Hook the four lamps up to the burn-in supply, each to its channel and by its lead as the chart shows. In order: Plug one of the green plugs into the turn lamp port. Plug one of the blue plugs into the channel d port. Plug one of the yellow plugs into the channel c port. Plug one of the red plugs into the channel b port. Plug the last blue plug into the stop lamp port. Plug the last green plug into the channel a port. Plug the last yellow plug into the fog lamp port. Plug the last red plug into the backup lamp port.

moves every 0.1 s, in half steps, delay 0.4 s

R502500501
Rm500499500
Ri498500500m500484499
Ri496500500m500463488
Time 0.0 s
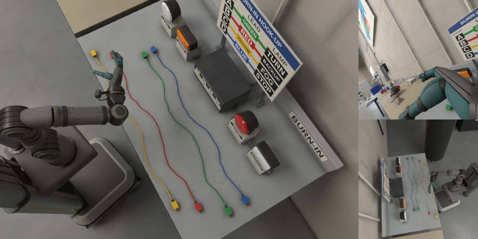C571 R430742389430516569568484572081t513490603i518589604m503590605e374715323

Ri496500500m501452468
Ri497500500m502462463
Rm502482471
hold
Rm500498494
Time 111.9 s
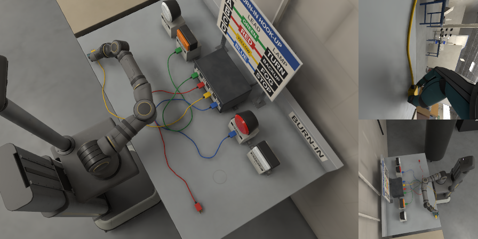C571 R397810440465570562413500450010t513523605i513553606m505537562e466779353

Rt502518494
hold
Rm500500498
hold
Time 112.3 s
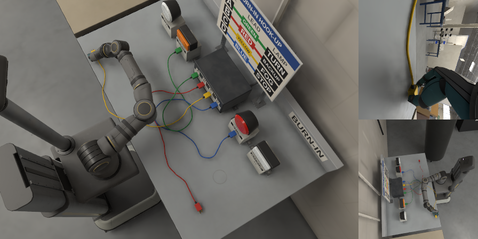C571 R397810440464570562413500450008t513524605i515553605m505537559e466779353

R502494498
R502472498m500500498
R504446501500502500500
R516420504500512500500
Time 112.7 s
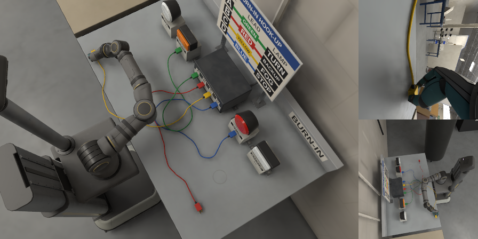C571 R397811440465570562413500450008t513524605i513553605m505537556e466779353

R527412508500522500500m500501498e511456481
R545424512500534500500
R554446517500542500500
R562468520500548500500
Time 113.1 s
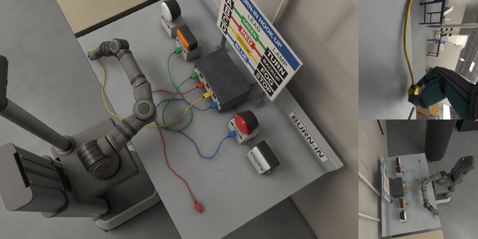C571 R398808440465570562413500451008t513524605i513553605m505537554e466777353

R564480520500550500500
R566488521500552500500
R566490521500552500500
R566492521502552500500
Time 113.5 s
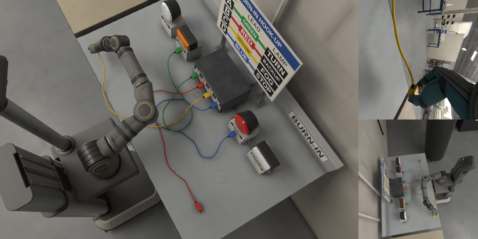C571 R404795443476570567406500467009t513524605i513553605m505538552e467770350

R566492523502550500500
R566494523500550500500
R566494523500550500500
R566496523500552500500
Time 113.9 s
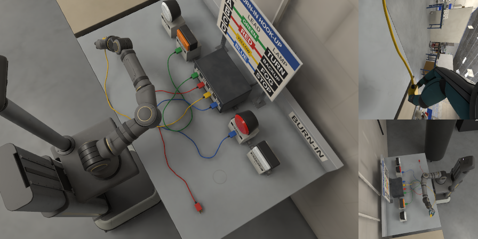C571 R415794446496570571400500494009t513524605i513553605m505538552e470764344

R566496523500552500500
R565498525500552500500
R563498524500552500500
R565498525502552500500
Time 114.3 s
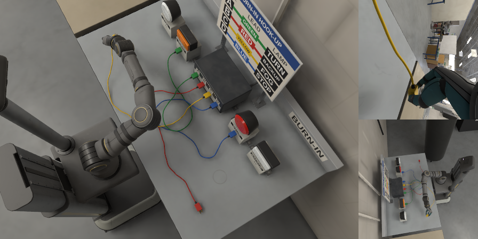C571 R425793450515570570402500520009t513524605i513553605m505538552e470755340

R565498525502552500500
R567498525502552500500
R567498525500552498500
R569498527500552498500e413466533
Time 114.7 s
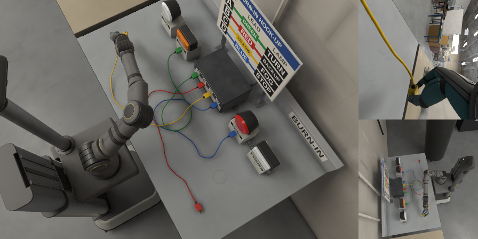C571 R436793454533571563411500547009t513525605i513553605m505538552e463744339

R571500527500552498500e420482540
R574508532502548500500e437502546
R578522534502540500500e455518551
R572532534502530498500e478530548
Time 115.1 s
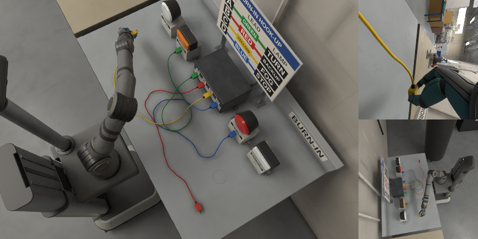C571 R447794457549571551427500569009t513524605i513553605m505538552e451735342

R561538528500518498500e497536542
R542532520
R523520509
hold
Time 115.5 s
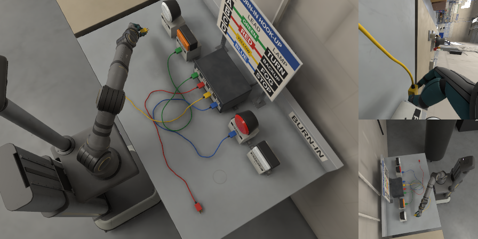C571 R458796462560570538446500584009t513525605i513553605m505538552e441733348

hold
hold
hold
hold
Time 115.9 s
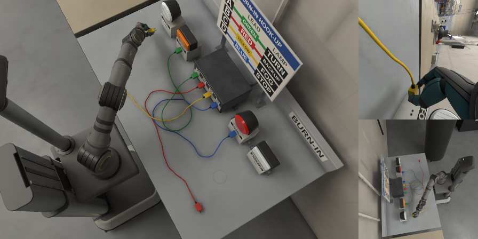C571 R465800465562570535451500587009t513525605i513553605m505538552e441738353

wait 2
R521500507500498500500
R542502516500494502500
R562504522500494502500
R568504523500492502500
R556502519
R543500514
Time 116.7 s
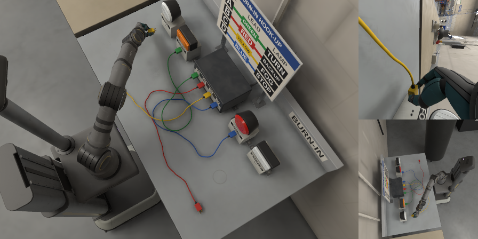C571 R465800465563570535451500587009t513525605i513553605m505538552e441739354

R529498510
R521498507
R516498504
hold
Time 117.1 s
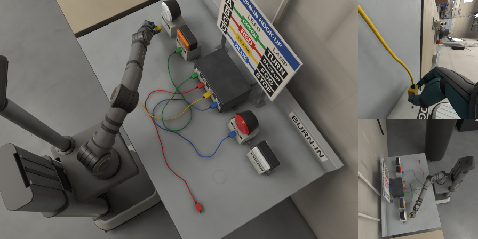C571 R474801469561571537448501585009t513524605i513553605m505538552e451748355

hold
Rt500518494
hold
hold
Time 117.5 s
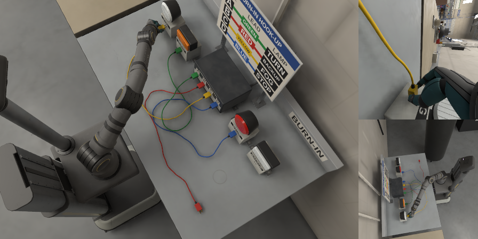C571 R477801470560571537447500585009t513525605i513553605m505538552e454751355

R506500499t502526489i505474488m500499501
R508500499t502531485i506469484
R512500500500498500500t503532484i507468483
R516500500i506468483
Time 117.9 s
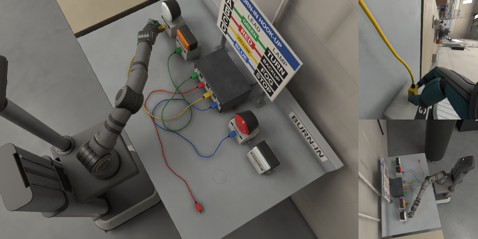C571 R478801470560571537447500585009t513525604i513553605m505538552e454752355

R522502501500496500500t502531485m500501499
R524502503
R526502503502496500500
R528502504500496500500
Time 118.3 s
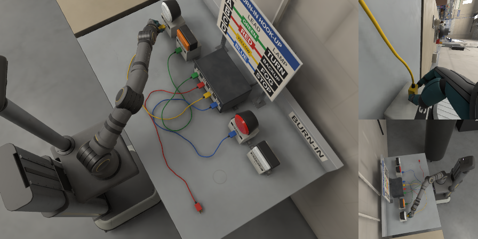C571 R478801470560571538447500585007t513526604i513553605m505537553e454752355

R530502502500494500500
R528504502
R524502501
R522502501502502498500
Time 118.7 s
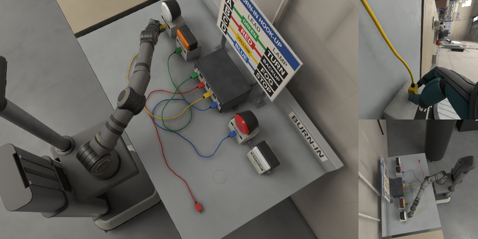C571 R479801471559571539445500583007t514526604i514553605m505538552e456754355

R516502502502506498500t502530486
R512502502500510498500
R506502501500510498500
R500502498500510500500
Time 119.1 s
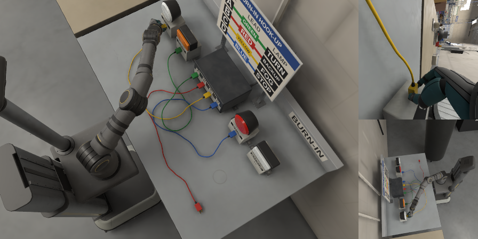C571 R480801471557571540442500582007t515527604i514554606m505538552e457757355

R499502496
R499500496
R499500496
hold
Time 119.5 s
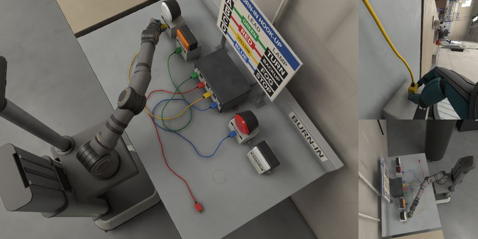C571 R480801471559571539445500584007t515526604i514554606m505538552e456756356

hold
Rt504531485
hold
hold
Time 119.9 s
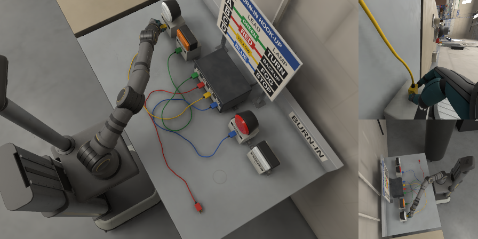C571 R480801471560571538447499585007t513526604i513554605m505538552e455754356

R502500498t502517494i502482494
Rt499500500i500499500
Rt500499500i500501500
R504498501t500499500i501501500
Rt501499500i501502500
Rt500498500i500502500
Rt500491500i500508500m500499504
Rt500489500i500508500m500499505
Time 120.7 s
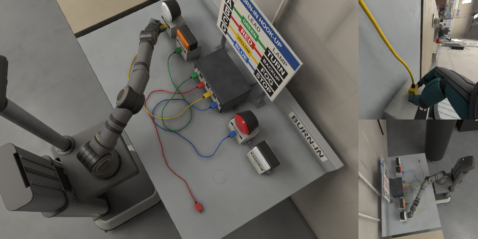C571 R480801471560571537447500585010t513524604i513556606m505538552e454754356

Rt500492500
Ri500502499m500500505
R498496498m500500505
R487480490
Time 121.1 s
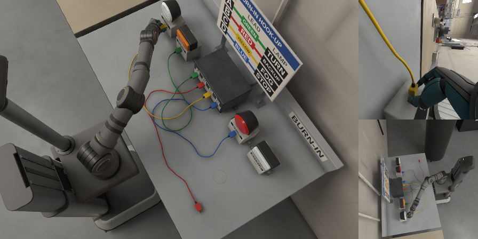C571 R480801471560571537448500585014t513522604i513559606m505538553e454754356

R472462482m500500503
R461442475
R453432472
R453432472
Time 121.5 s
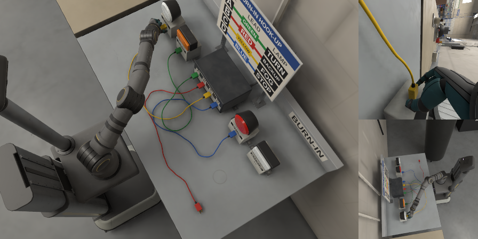C571 R480801471560571537448500585024t513514604i513564605m505537559e454754356

R457438472
R468456480
hold
hold
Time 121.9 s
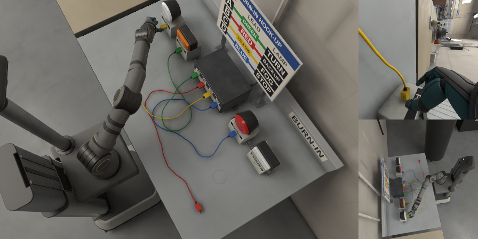C571 R475794469560571537448500585025t513514604i513564605m505537562e452747353

hold
hold
B499499500
B495495500
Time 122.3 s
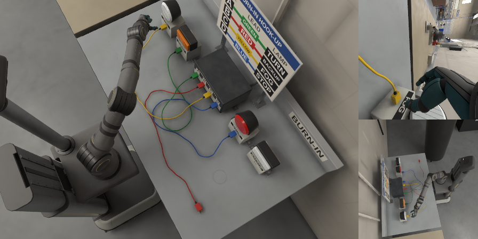C571 R469787465560571537448500585025t513514604i513564605m505537562e449740349

B486486500
B476476500
B466466500
B459460501
